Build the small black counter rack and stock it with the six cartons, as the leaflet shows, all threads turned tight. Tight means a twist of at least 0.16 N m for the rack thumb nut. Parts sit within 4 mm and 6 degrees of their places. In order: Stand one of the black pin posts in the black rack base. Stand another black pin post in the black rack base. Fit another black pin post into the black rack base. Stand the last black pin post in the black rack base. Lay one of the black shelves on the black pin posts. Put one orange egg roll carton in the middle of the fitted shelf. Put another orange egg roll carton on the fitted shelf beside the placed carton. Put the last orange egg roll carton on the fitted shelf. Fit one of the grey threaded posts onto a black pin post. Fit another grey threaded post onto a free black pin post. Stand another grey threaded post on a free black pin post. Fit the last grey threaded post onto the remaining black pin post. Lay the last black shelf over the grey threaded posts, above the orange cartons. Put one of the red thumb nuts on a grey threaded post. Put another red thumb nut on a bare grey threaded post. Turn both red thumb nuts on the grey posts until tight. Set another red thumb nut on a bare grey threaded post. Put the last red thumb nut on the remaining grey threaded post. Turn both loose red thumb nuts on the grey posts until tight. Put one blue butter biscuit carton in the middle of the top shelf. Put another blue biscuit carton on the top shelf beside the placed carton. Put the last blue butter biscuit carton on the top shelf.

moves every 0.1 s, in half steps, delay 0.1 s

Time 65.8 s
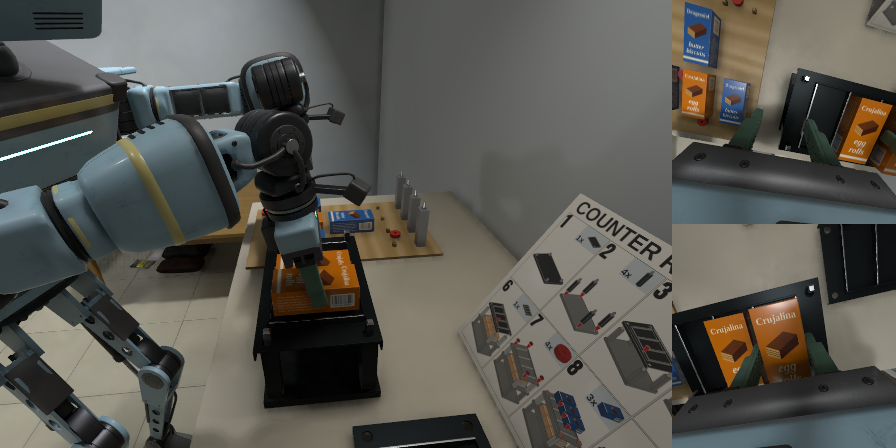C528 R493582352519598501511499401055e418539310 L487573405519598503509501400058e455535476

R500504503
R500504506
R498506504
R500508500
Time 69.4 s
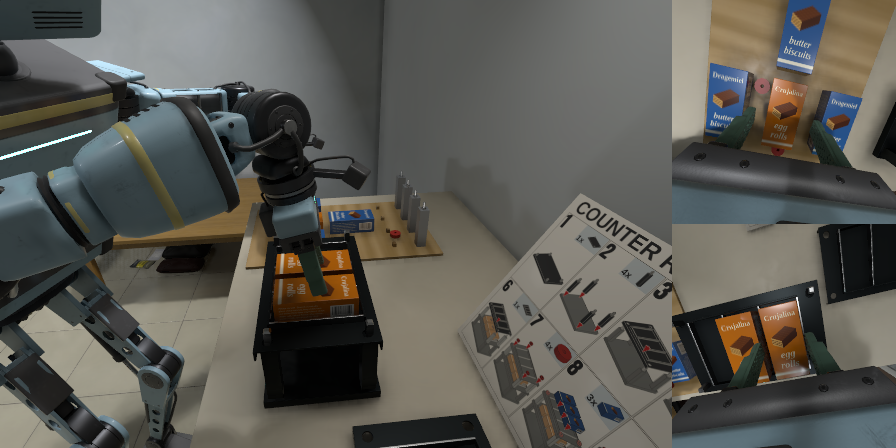C528 R493577352519598501510499401058e418537311 L476600459519598502508501400077e428546526

L502528499
L502558496500498500500
L500566497e503516495
L502558499
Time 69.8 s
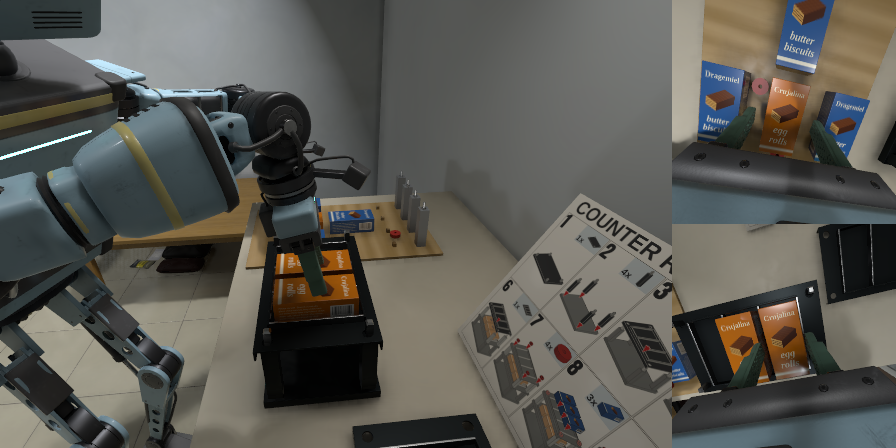C528 R493577352519598501510499401058e418537311 L476608459519598502509501400077e429549525

L500534500
hold
hold
hold
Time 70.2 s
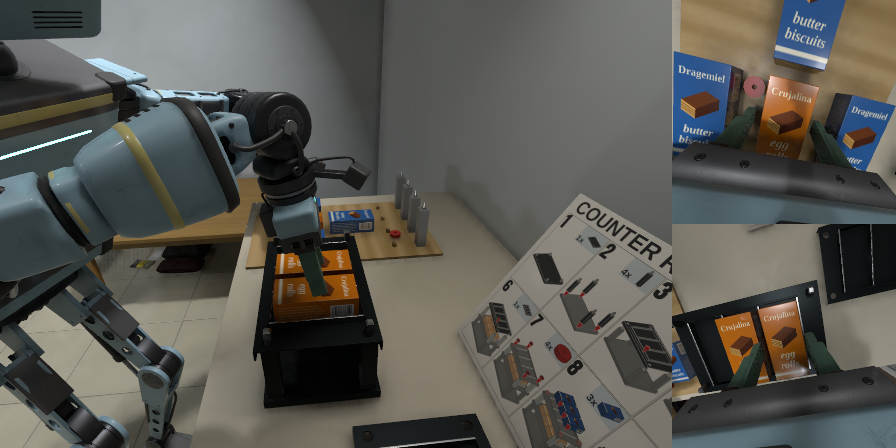C528 R493577352519598501511499401058e418537311 L476614459519598502509501400077e429550525

L500500500500500500476
hold
hold
hold
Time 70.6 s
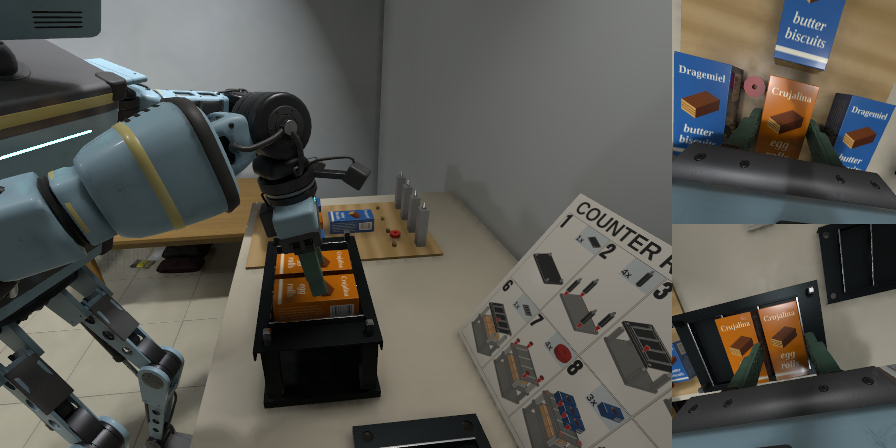C528 R493577352519598501511499401058e418537311 L476614459519598502509500400055e429550525

L500494500
R500498494 L500468500
R501498489 L500438497
R500496484 L504418486
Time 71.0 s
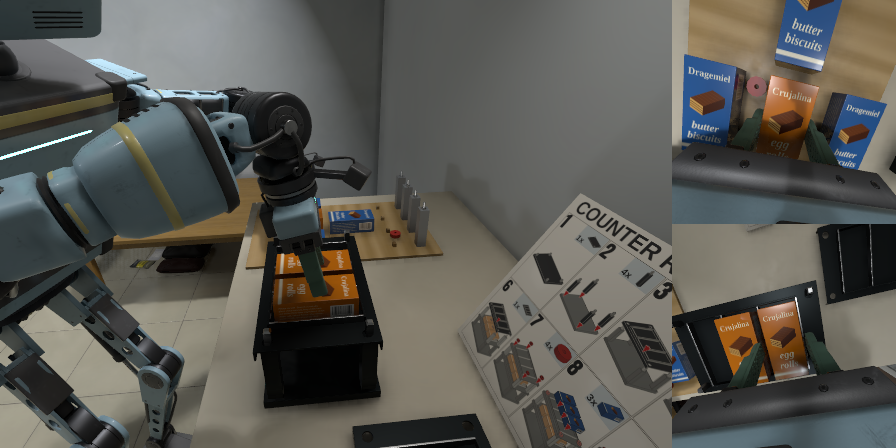C528 R493577351519598501510499401058e418537310 L476608459519598502509500400055e429548525

R501498483 L506412471
R503498482 L511426443e544478459
R503500479 L515446417e559482437
R503500476 L519456406
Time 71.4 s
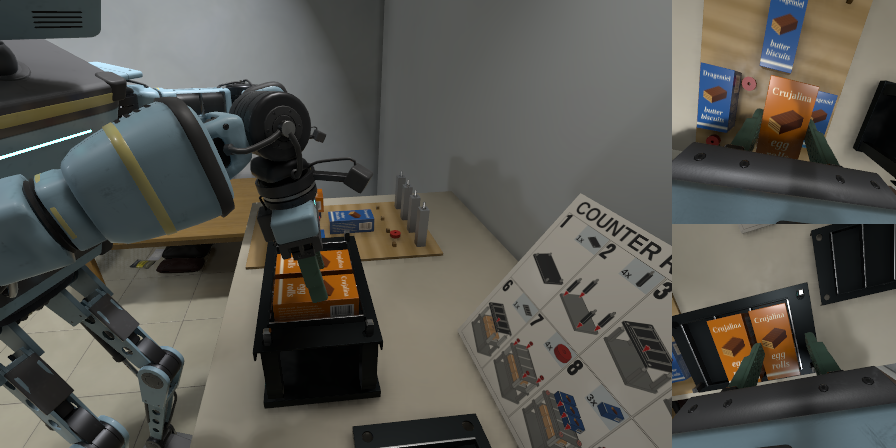C528 R493577347519598501510499401058e417537308 L478591447519598502509501400055e438543516

R503500476 L517458405
R501500477 L516458406
R501500477 L517458405
R503500476 L517460405e540476412
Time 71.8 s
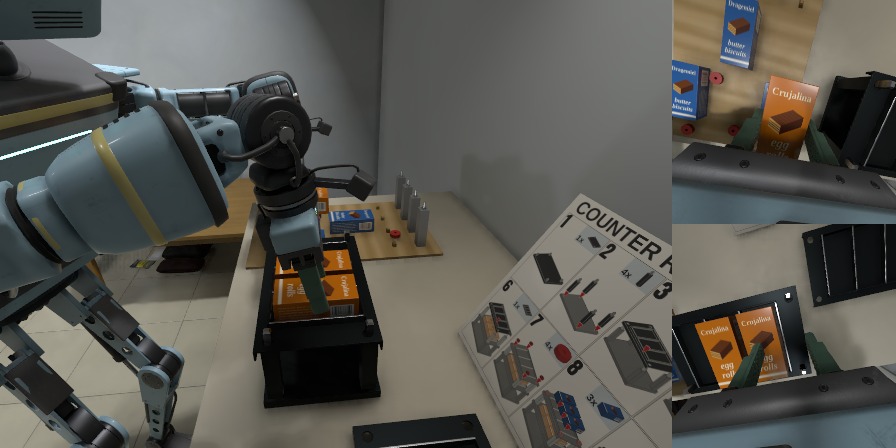C528 R494577342519598501511499401058e416537306 L482582426519598503509501400055e449541497

R501502477 L517460405e533472410
R501502480 L517464405e527478404
R501500483 L518470402500502500500e520480405
R501502483 L518476402e513482403
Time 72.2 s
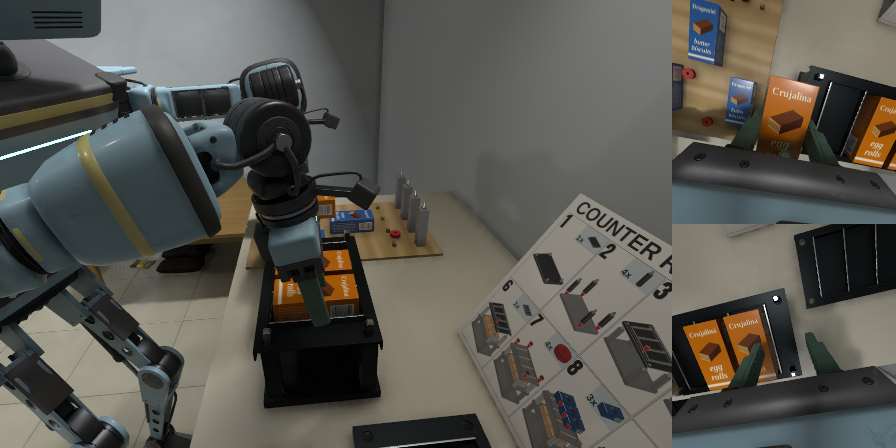C528 R494577338519598501511499401058e415537304 L486575404519598503509501400055e456535476

R502500485 L517480405e506482404
R501500486 L515488417499500498500
R501502489 L513498436
R502500493 L508500466
